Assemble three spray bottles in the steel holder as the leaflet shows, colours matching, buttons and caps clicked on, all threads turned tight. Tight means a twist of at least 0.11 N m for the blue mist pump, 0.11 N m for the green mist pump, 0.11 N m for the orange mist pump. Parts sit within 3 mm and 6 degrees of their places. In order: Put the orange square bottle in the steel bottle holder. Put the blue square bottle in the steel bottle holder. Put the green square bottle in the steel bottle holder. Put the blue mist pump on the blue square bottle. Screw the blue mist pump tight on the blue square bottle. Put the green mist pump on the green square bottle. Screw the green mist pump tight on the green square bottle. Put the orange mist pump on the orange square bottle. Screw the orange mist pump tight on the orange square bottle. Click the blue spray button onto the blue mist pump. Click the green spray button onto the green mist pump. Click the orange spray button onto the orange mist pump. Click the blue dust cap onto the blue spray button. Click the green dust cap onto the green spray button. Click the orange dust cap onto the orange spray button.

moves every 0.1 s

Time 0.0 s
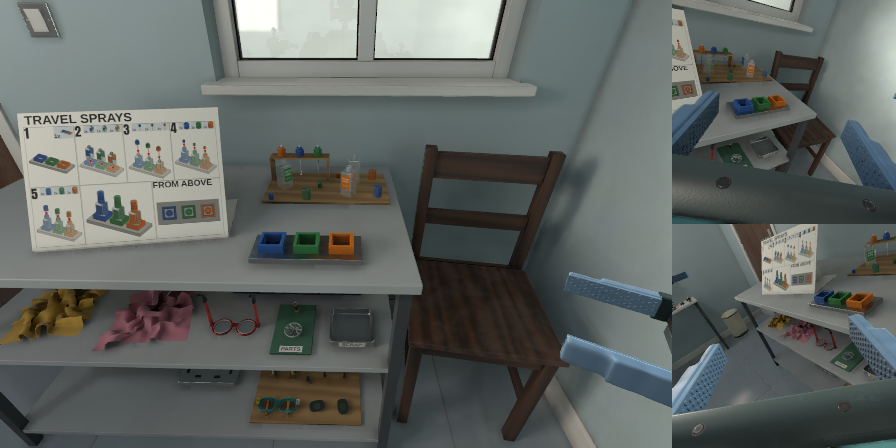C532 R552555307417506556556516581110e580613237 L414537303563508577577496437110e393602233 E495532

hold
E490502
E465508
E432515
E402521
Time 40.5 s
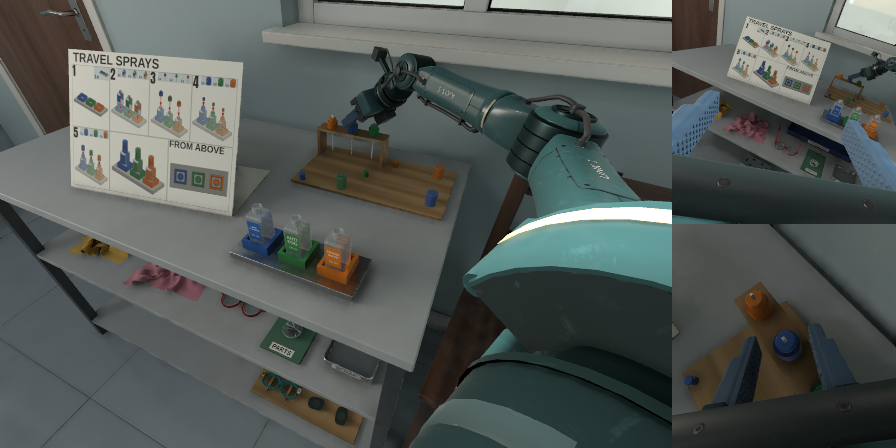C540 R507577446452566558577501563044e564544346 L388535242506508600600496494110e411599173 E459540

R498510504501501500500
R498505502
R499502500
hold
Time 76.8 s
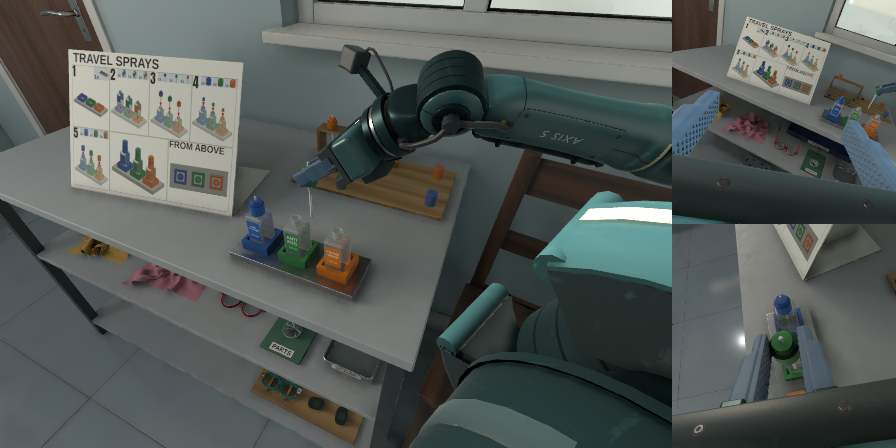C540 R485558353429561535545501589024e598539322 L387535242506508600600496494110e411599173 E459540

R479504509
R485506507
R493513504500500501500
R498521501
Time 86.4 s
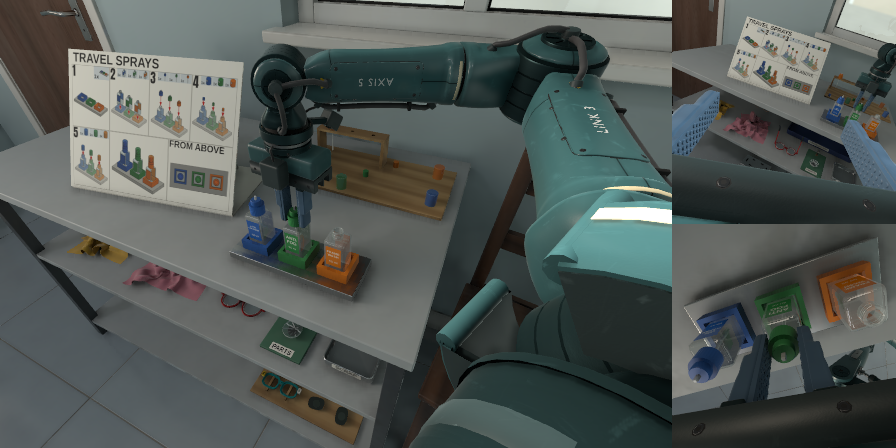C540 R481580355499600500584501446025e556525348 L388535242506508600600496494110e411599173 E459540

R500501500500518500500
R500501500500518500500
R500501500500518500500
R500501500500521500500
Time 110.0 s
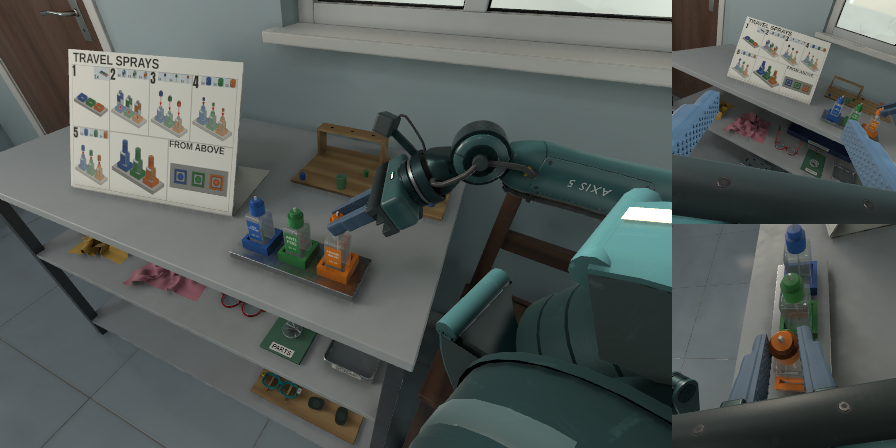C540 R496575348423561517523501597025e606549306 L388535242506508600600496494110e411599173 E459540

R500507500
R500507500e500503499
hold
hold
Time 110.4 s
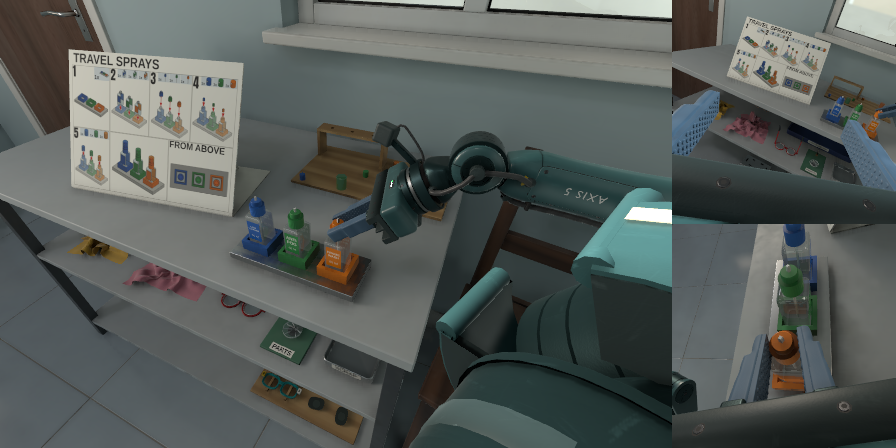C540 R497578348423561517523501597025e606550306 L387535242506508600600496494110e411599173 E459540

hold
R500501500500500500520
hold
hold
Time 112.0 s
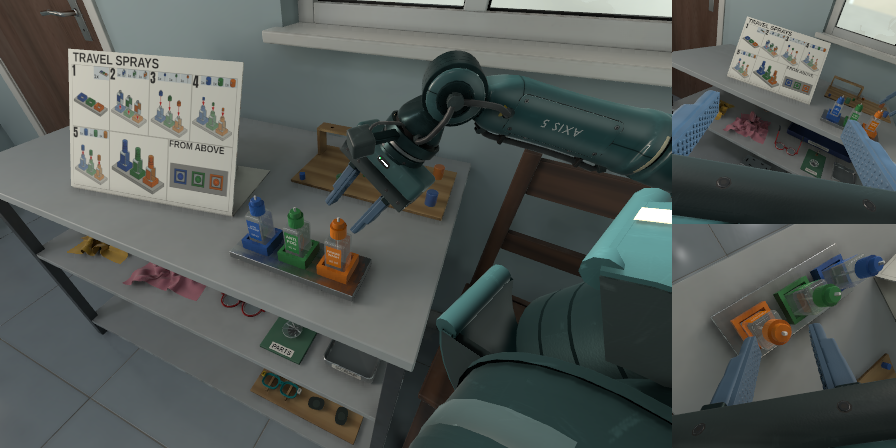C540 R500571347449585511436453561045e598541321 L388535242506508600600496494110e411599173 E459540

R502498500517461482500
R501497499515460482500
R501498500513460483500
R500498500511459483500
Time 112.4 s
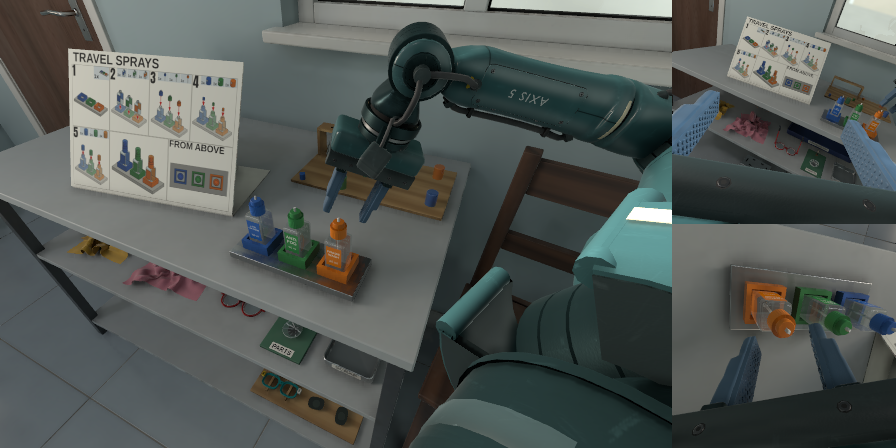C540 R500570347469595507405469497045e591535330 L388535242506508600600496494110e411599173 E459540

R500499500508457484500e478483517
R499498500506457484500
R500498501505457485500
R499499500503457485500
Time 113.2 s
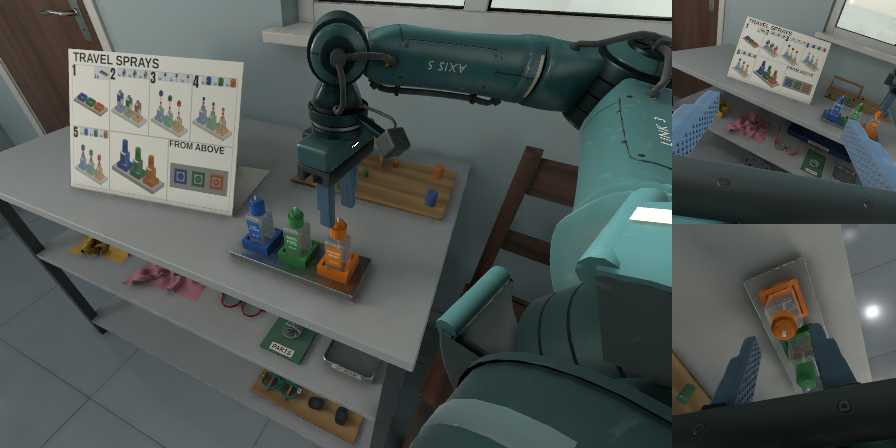C540 R498573347500600500445500416045e572525341 L388535242506508600600496494110e411599173 E459540

R500519500
R500517500
R500513500
R501510500
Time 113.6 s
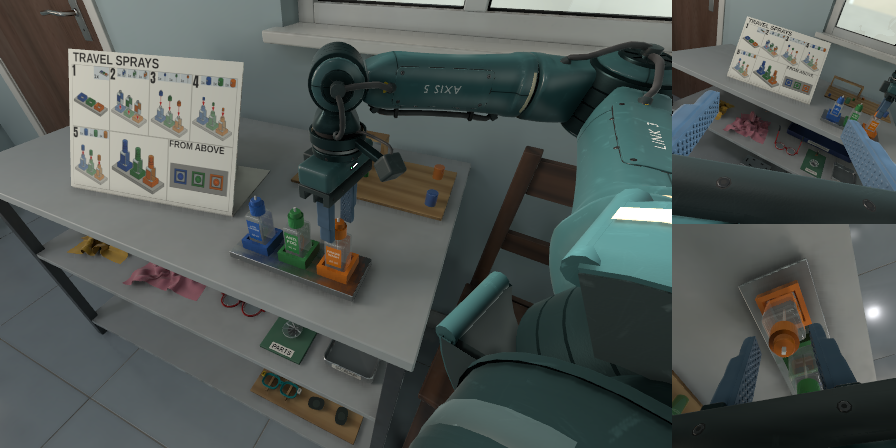C540 R498579347499600501445500417045e573528342 L388535242506508600600496494110e411599173 E459540

R500505500
hold
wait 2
R501500499
R501501499499500500500
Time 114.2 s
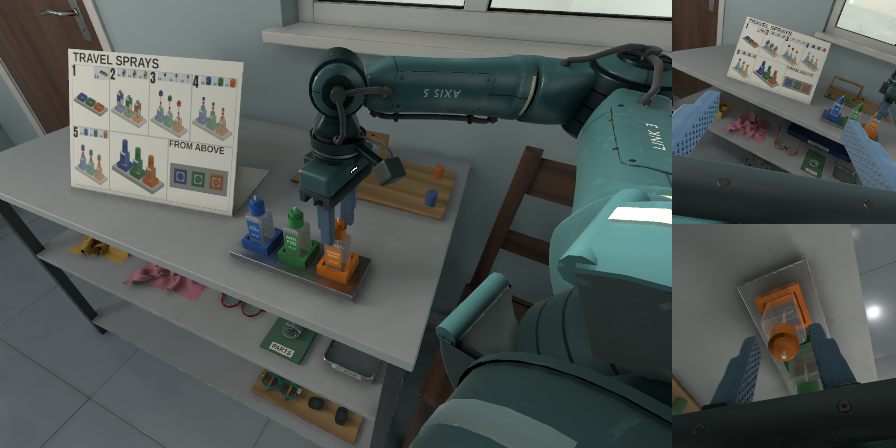C540 R498580347499600501445500417045e573528342 L388535242506508600600496494110e411599173 E459540

hold
hold
hold
R500500500500500500460
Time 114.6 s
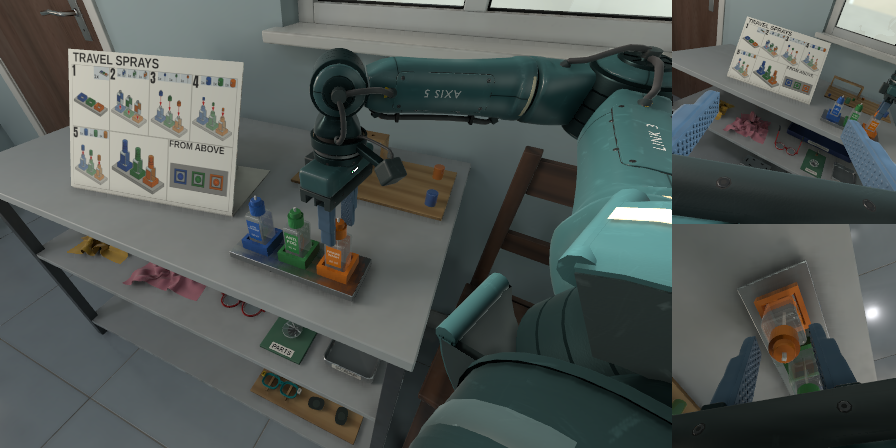C540 R498580347499600500445499417044e573528342 L388535242506508600600496494110e411599173 E459540

R500500500500500500460
R500500500500500500461
hold
hold
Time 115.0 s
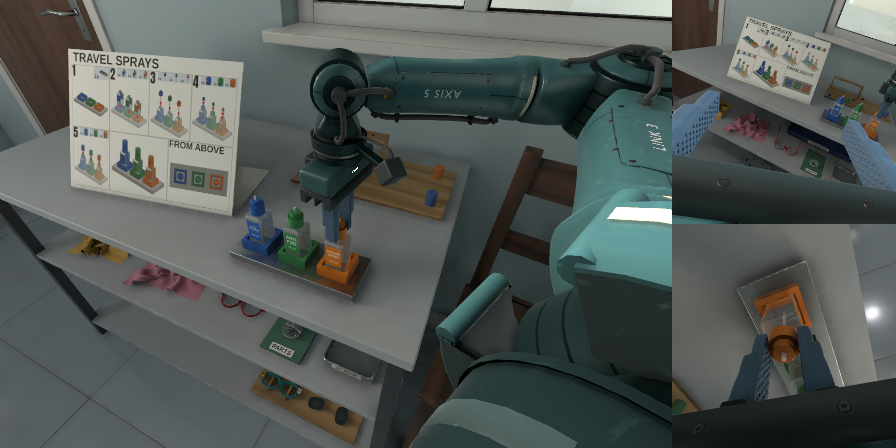C540 R498580347499600500445499417025e573528342 L388535242506508600600496494110e411599173 E459540

hold
R500500500500511500500
R500501500500532500500e502496499
R500501500500547500500
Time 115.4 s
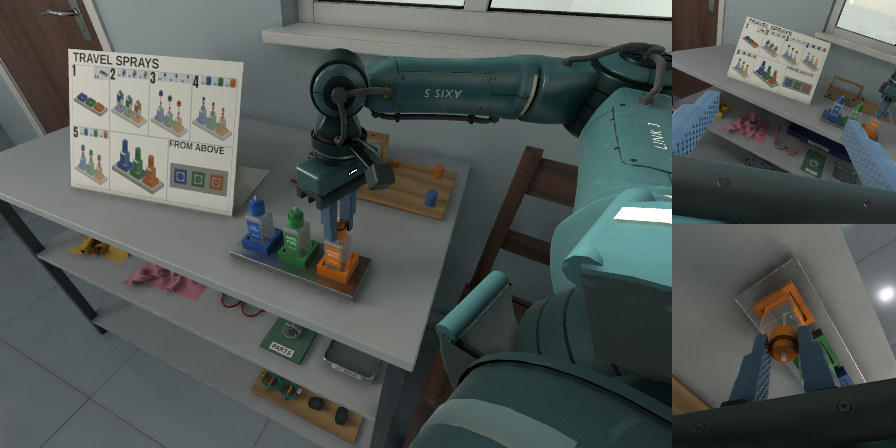C540 R498580347499600500423499436024e573528341 L388535242506508600600496494110e411599173 E459540

R500501500500553500500
R500501500500554500500
R500501500500554501500
R500501500500554501500e500498499
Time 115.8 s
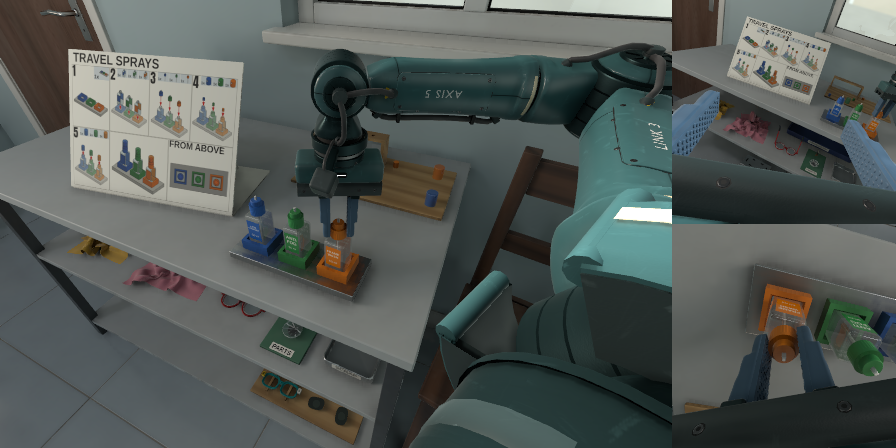C540 R498580347499600500400499508024e573528341 L388535242506508600600496494110e411599173 E459540

R500501500500554500500
R500501500500554500500
R500501500500554500500
R500501500500554500500
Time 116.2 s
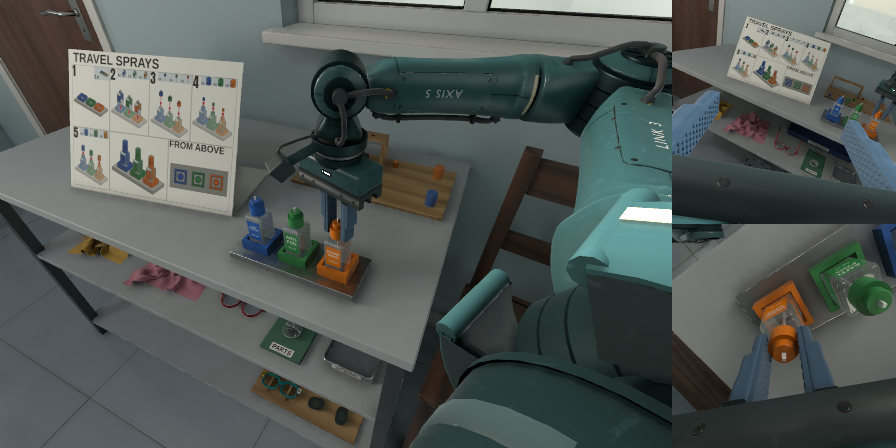C540 R498581347499600500435499576024e573527341 L388535242506508600600496494110e411599173 E459540

R500501500500554500500e501496499
R500501500500554500500
R500501500501554500500
R500501501501554500500
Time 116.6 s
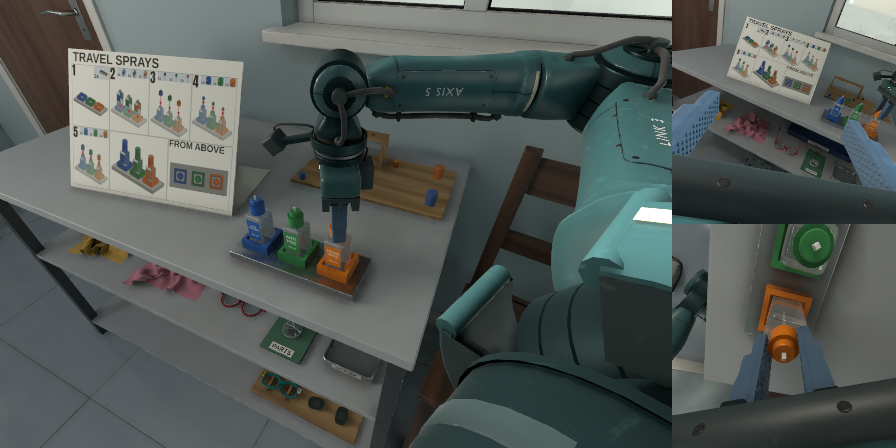C540 R498580347499600500507500600024e573526341 L388534242506508600600496494110e411599173 E459540

R500501501500554500500
R500501501500554500500e500498500
R500501500501554500500
R501501500501554500500
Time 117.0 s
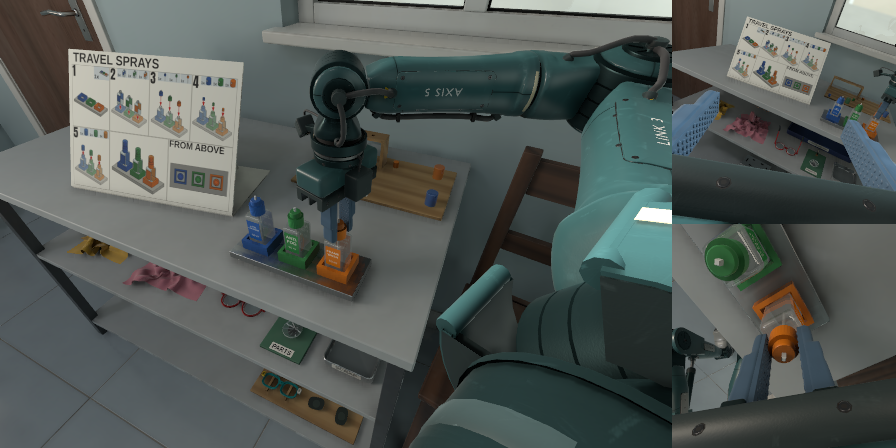C540 R498581347499600501575500566024e573526341 L387535242506508600600496494110e411599173 E459540

R501501501500554500500
R500501501500554500500e500497500
R500501500500554499500
R500501500500554499500
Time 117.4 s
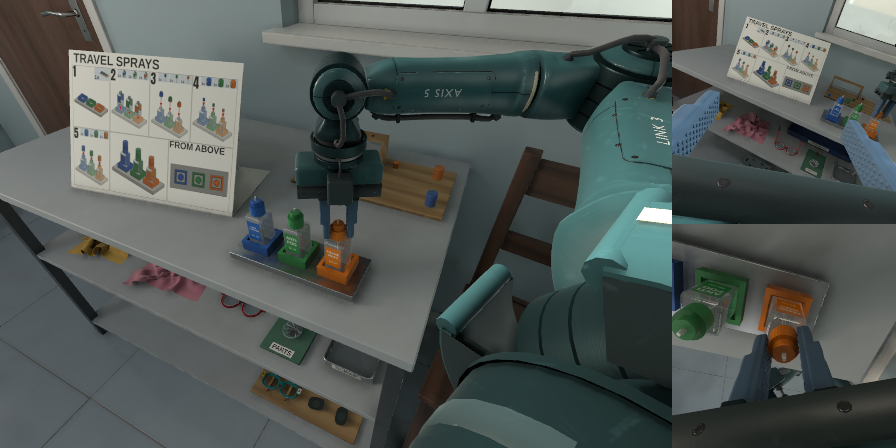C540 R498581347499600500600501494024e573526341 L388535242506508600600496494110e411599173 E459540

R501501500500553500500
R501501500500546500500e501498499
R501501500500532500500
R500501500500522499500
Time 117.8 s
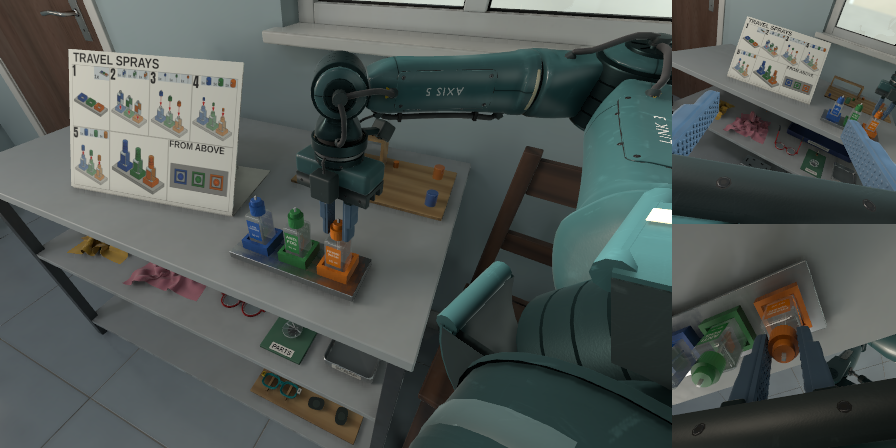C540 R498581347499600500580501441024e573525341 L388535242506508600600496494110e411599173 E459540

R500501500500518499500
R500501500500518500500
R501501500500518500500
R501501500500525500500
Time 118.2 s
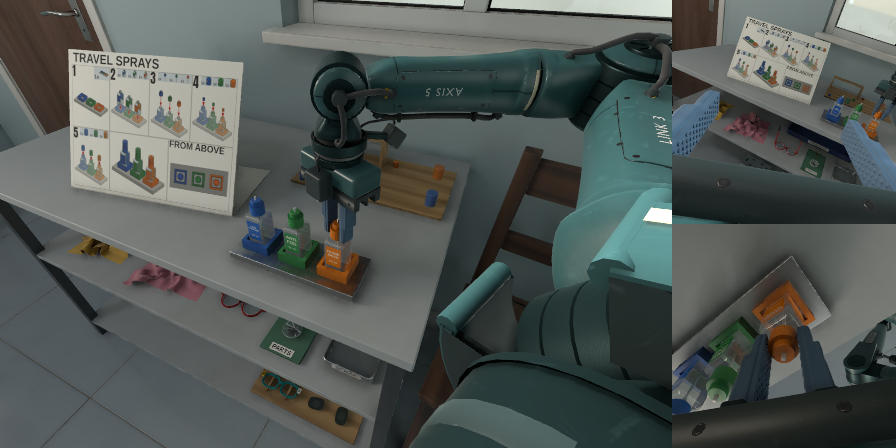C540 R498581347499600500565501424024e573525341 L388535242506508600600496494110e411599173 E459540

R500501500500539500500
R500501500500538500500e499498500
R500501500499521500500
hold
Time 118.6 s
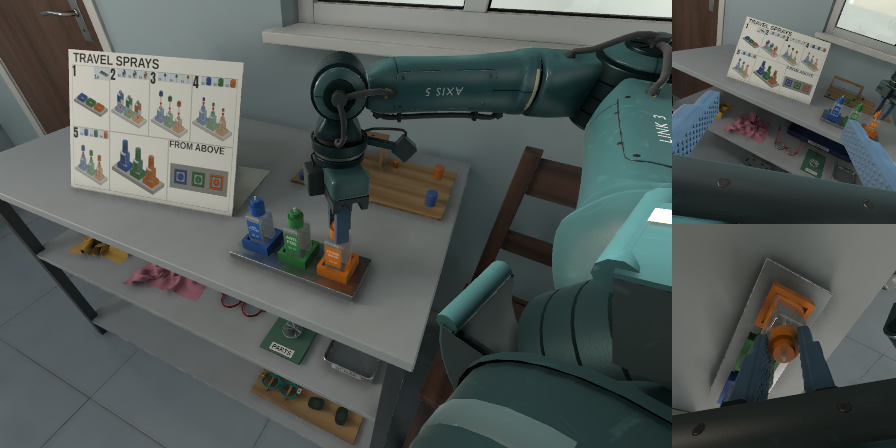C540 R498581347499600500525500403024e573525341 L388535242506508600600496494110e411599173 E459540

R501501500500501500500
hold
hold
R500501500500499499511
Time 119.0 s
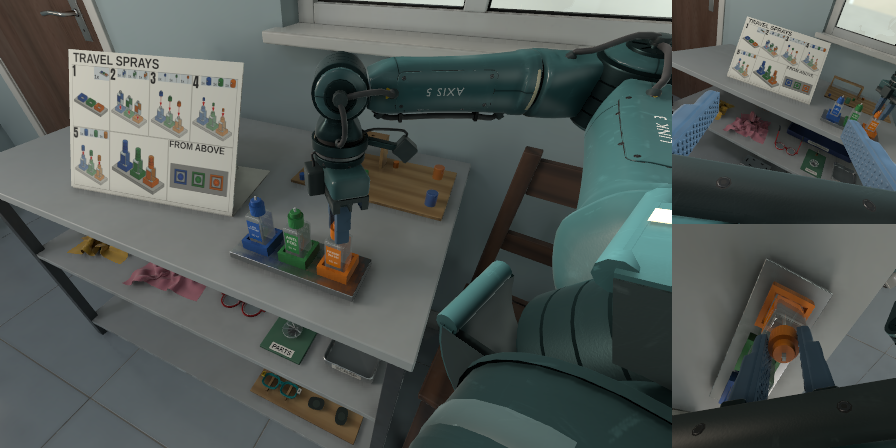C540 R498581347499600500525500403025e573525341 L388535242506508600600496494110e411599173 E459540

hold
hold
hold
R500499500500488500500
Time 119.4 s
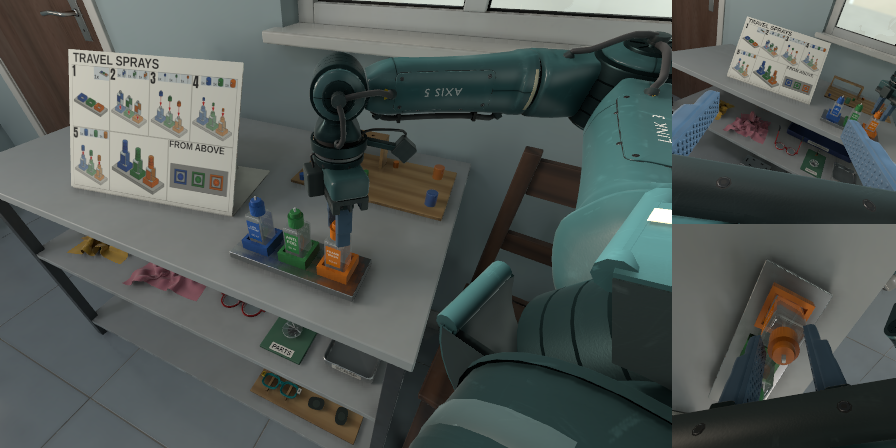C540 R498581347500600500527500404035e573525341 L388535242506508600600496494110e411599173 E459540

R500500500500467500500
R500500500500451500500
R500500500500444500500e499500500
R500500500500444500500
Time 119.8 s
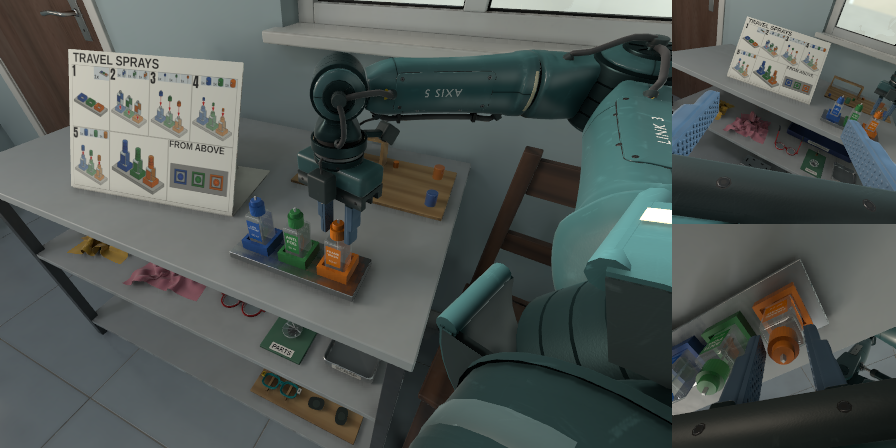C540 R498581347500600500583501444035e573526341 L388535242506508600600496494110e411599173 E459540

R500500500500444500500
R500500500500444500500e499500500
R500500500500444500500
R500500500500444500500
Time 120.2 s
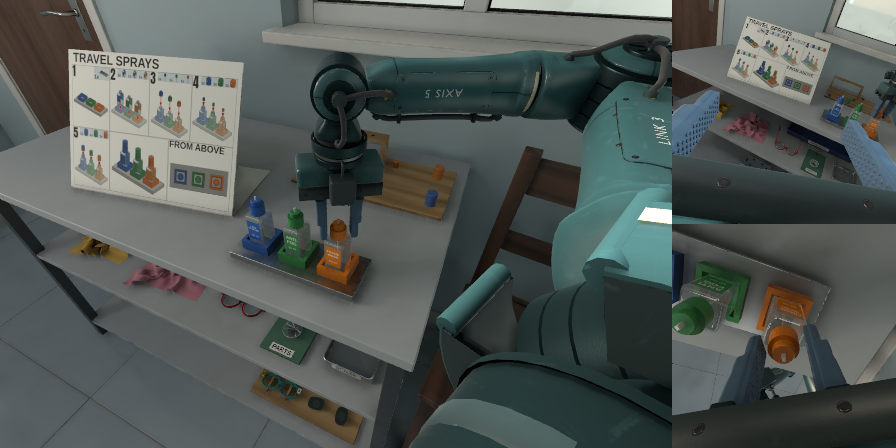C540 R498581347499600500598501521035e573526341 L388535242506508600600496494110e411599173 E459540

R500500500500444500500
R500500500500444500500e499500500
R500500500500444500500
R500500500500444500500
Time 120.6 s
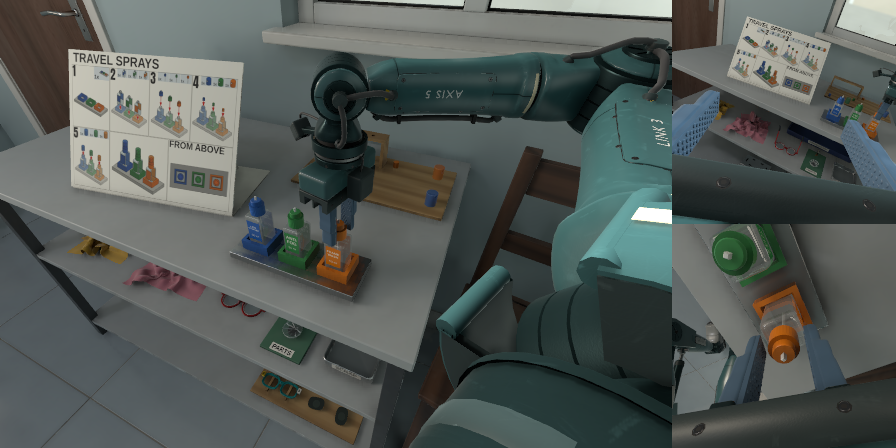C540 R498581347499600500561500579035e573526341 L388535242506508600600496494110e411599173 E459540

R500500501500444500500
R500500500500444500500e499500500
R500500500500444500500
R500500500500444500500
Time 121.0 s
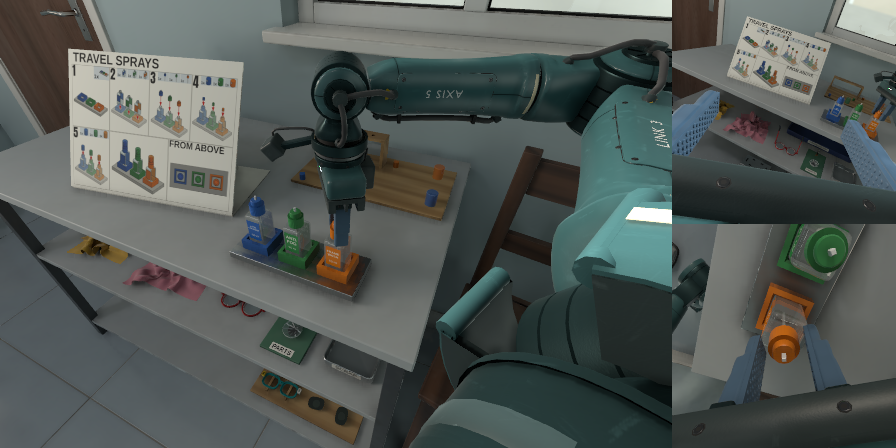C540 R498581347499600500474500597035e573527341 L388535242506508600600496494110e411599173 E459540

R500500500500444500500e500500500
R500500500500456500500
R500500500500477500500
hold
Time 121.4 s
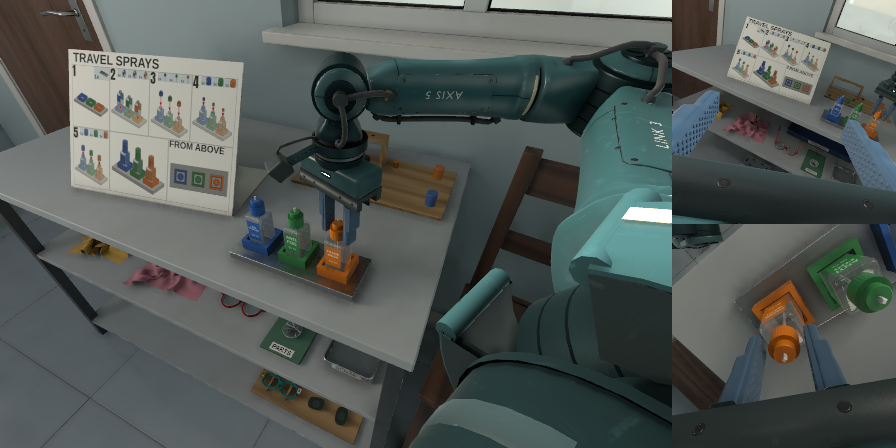C540 R498581347499600500431499572035e573527341 L388535242506508600600496494110e411599173 E459540

hold
hold
R500500500500500500465
hold
hold
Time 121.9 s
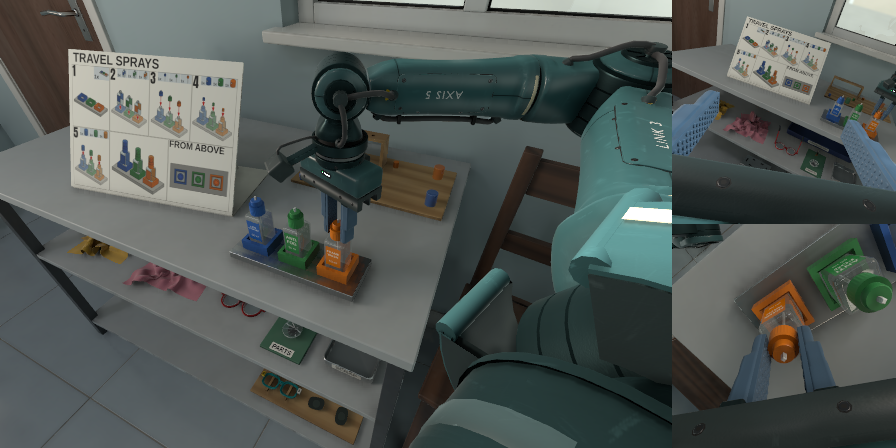C540 R498581347499600500431499572025e573527341 L388535242506508600600496494110e411599173 E459540

hold
R500500500500512500500
R500500500500534500500
R500500500500550500500
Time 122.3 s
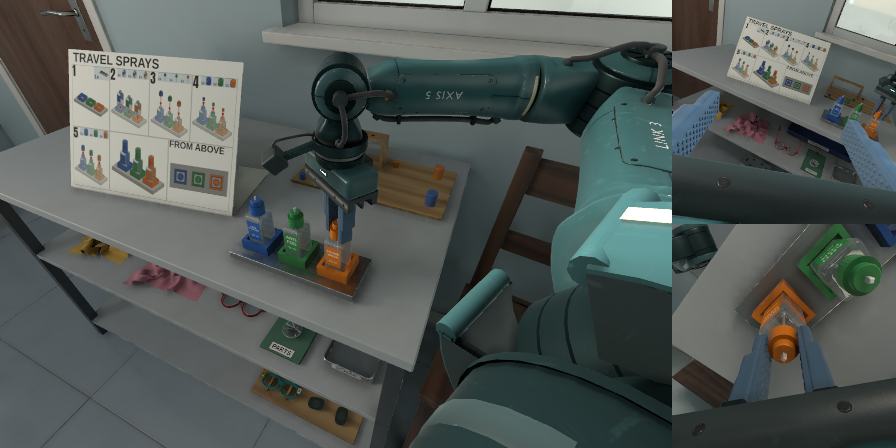C540 R498581347499600500457499590024e573527341 L388535242506508600600496494110e411599173 E459540

R500500500500556500500e500495499
R500500500501556500500
R500500500501556500500
R500500500500556500500
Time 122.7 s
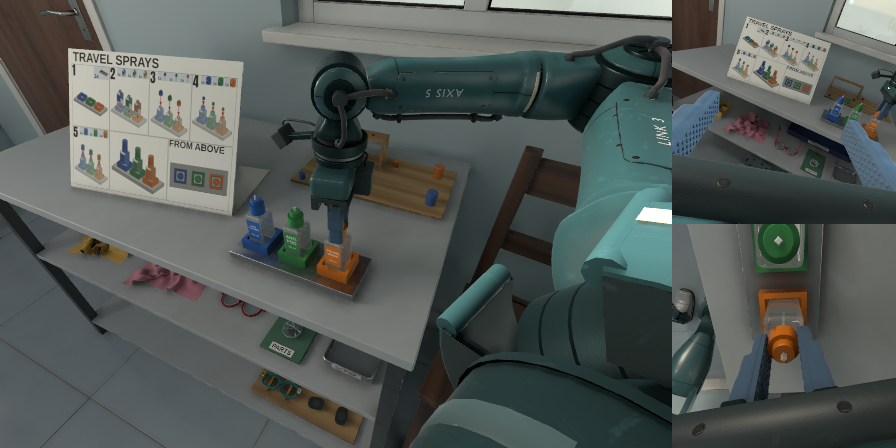C540 R498581347499600501535500594024e573526341 L388534242506508600600496494110e411599173 E459540

R500500501500556500500
R500500501500556500500
R500500500501557500500e500497500
R500500500501549500500
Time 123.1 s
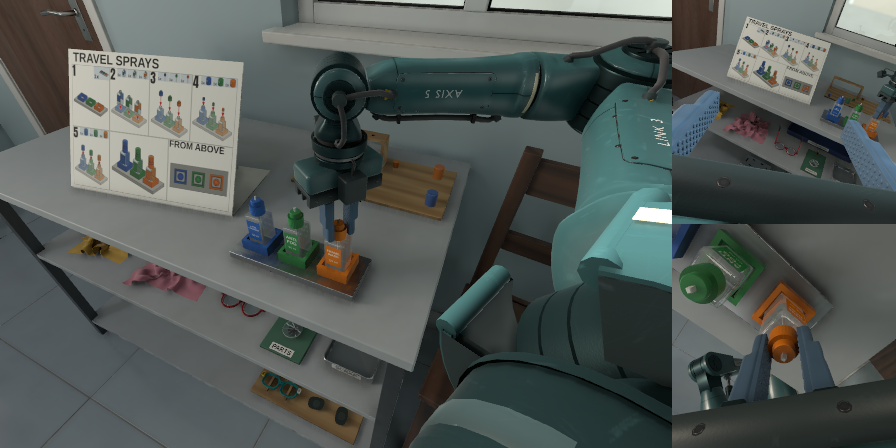C540 R498581347499600500588501548024e573526341 L387535242506508600600496494110e411599173 E459540

R500500500501534500500
R500501501500523500500
R500501501500519500500
R500500501500518500500
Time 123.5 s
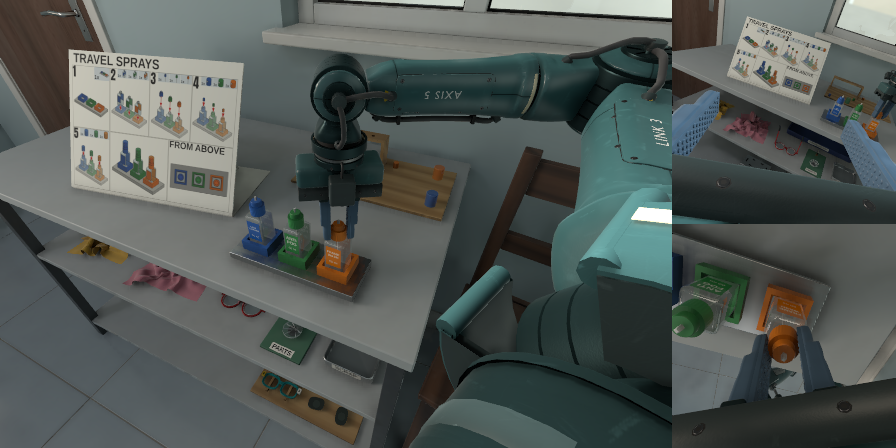C540 R498582347499600500600501506024e573526341 L388535242506508600600496494110e411599173 E459540

R500500500500518500500
R500500500501519500500
R500500500501519500500
R500500500500518500500e500495499
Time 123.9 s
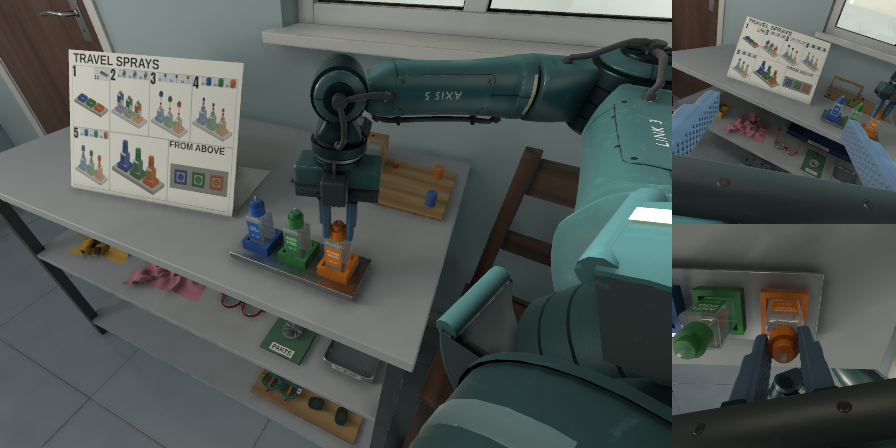C540 R498582347499600500598501479024e573527341 L388535242506508600600496494110e411599173 E459540

R500500501500518500500
R500500501500519499500
R501500500500519499500
R501500500501518500500
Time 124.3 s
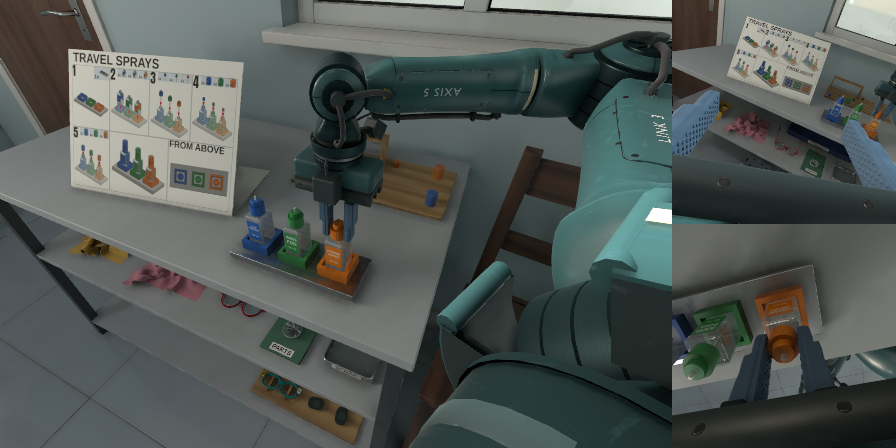C540 R498581347500600500588500453024e573525341 L388535242506508600600496494110e411599173 E459540

R500500500501518500500
R500500500500519500500
R500500501500519500500
R501500501500518500500
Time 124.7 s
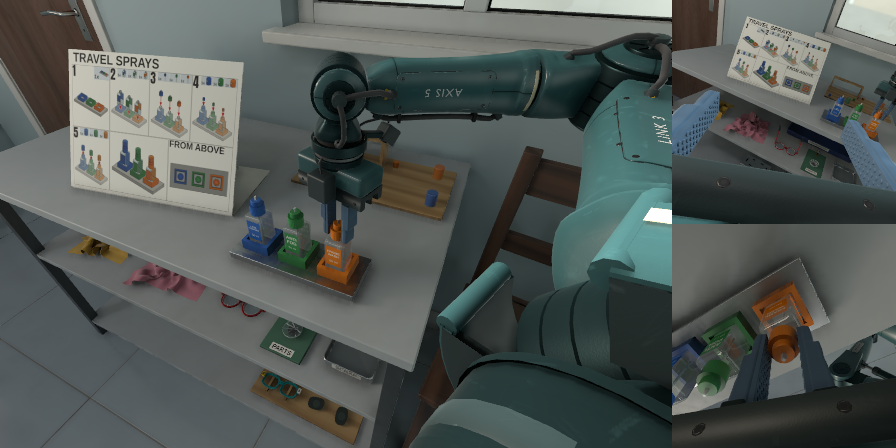C540 R498581347499600500573501431024e573525341 L388535242506508600600496494110e411599173 E459540

R500500500500518500500
R500500500500527500500
R500500500500541499500
R501500500500540499500e499497500
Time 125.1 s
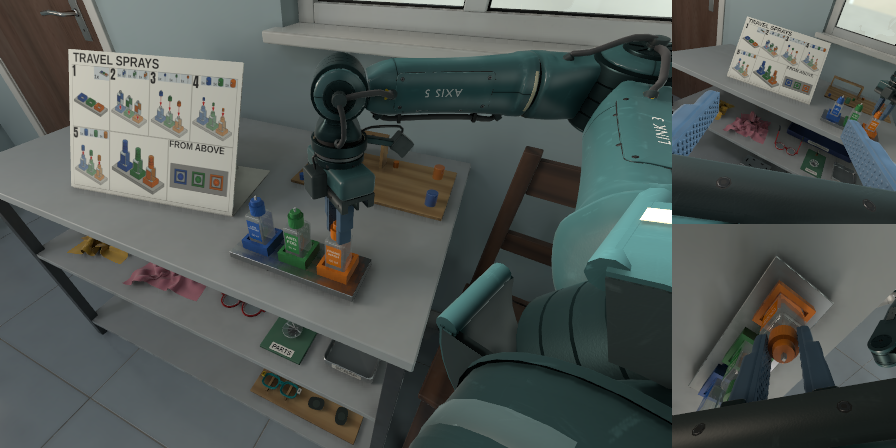C540 R498581347499600499535500406024e573526341 L388535242506508600600496494110e411599173 E459540

R500500500500522500500
hold
hold
R501500500500500499511
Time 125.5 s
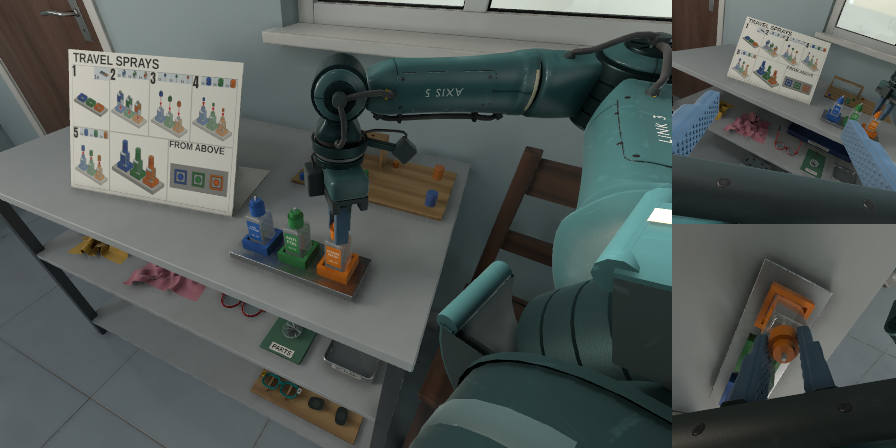C540 R498581347499600499524500403024e573525341 L388535242506508600600496494110e411599173 E459540

hold
hold
hold
R499500500500496500500
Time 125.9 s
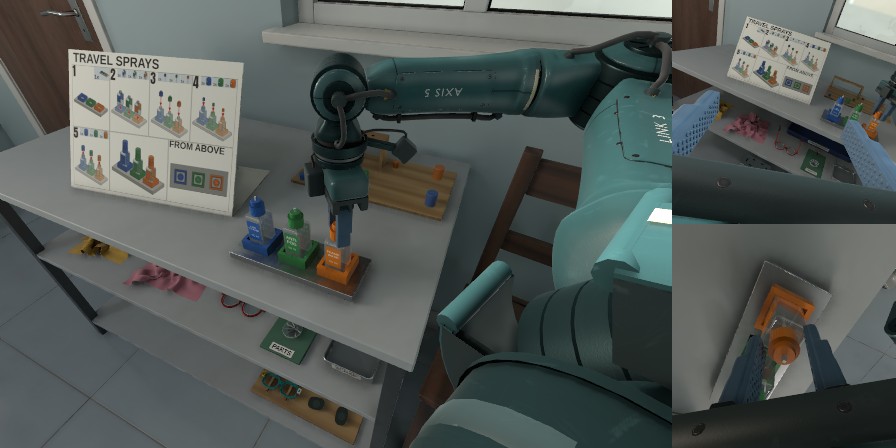C540 R498581347500600499524500403035e573525341 L388535242506508600600496494110e411599173 E459540

R499500500500478500500
R500500500500458500500
R500501500500448500500
R500500500500447500500e501500500
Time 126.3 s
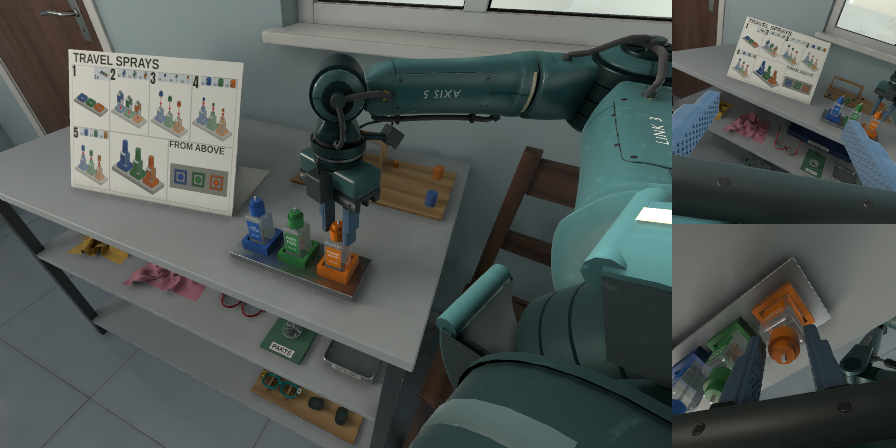C540 R498582347500600500574500433035e573526341 L388535242506508600600496494110e411599173 E459540

R500500500500446500500
R500500500500446500500
R500501500500446500500e502499499
R500500500500446500500
